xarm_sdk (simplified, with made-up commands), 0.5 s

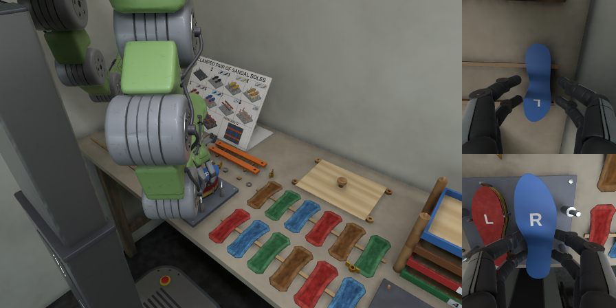R 244 -50 79, 1 -1 -100, 1 -100 1, 43, tips 18 -30 146, 18 29 146, -18 26 145, -18 -26 146. L 416 534 49, 0 0 -100, -1 100 0, 55, tips 18 36 146, 18 -36 146, -18 -36 146, -18 36 146. Base. Camera -216 -621 709, 59 55 -59, 67 -74 -1
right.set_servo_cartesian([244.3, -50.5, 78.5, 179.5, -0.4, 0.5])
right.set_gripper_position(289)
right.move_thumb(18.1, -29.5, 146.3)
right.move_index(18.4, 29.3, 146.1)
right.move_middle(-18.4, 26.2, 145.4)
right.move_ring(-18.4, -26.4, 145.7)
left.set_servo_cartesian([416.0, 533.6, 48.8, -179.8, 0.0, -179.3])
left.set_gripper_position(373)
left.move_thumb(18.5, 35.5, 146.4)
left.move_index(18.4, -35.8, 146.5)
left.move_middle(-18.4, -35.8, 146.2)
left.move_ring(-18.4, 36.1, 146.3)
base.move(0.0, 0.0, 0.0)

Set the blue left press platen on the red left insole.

right.set_servo_cartesian([239.8, -50.5, 70.9, 179.7, -0.1, 0.3])
right.set_gripper_position(191)
right.move_thumb(18.3, -19.3, 143.9)
right.move_index(18.4, 14.9, 142.2)
right.move_middle(-18.4, 16.2, 142.6)
right.move_ring(-18.4, -14.7, 142.5)
left.set_servo_cartesian([416.8, 532.8, 49.0, -180.2, 0.0, -179.3])
left.set_gripper_position(374)
left.move_thumb(18.5, 35.1, 146.4)
left.move_index(18.4, -35.4, 146.7)
left.move_middle(-18.4, -35.6, 146.2)
left.move_ring(-18.4, 35.9, 146.3)
base.move(-0.1, 0.1, 0.0)
